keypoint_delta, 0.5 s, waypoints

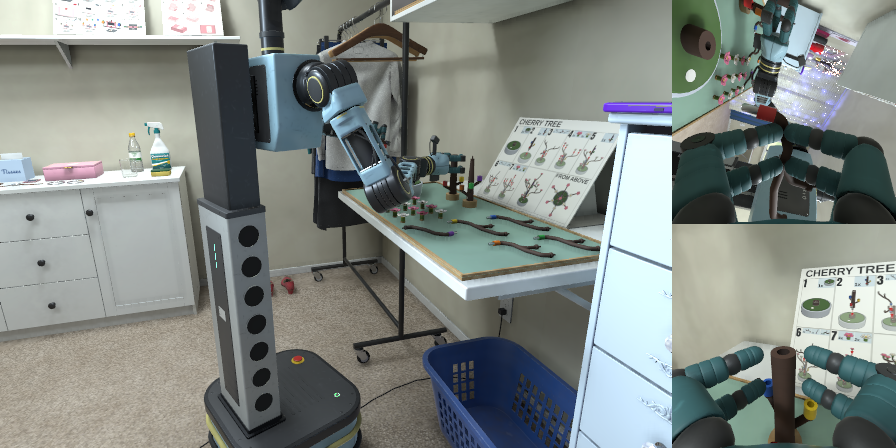R 397 211 1400, 83 -1 56, 56 0 -83, 34, tips 19 -25 109, 19 25 110, -19 25 110, -19 -26 110. L 152 149 1536, 25 0 -97, 31 -95 8, 0, tips 19 8 107, 19 -9 107, -19 -9 107, -19 9 107. Base. Camera 1168, -1 29 96, 100 3 0

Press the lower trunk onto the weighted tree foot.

R501501500509500486490499513t500508499i500491499m500491499r500509499 L500500500499504499502496500t500491494i500517484m500516486r500483483 B500500500
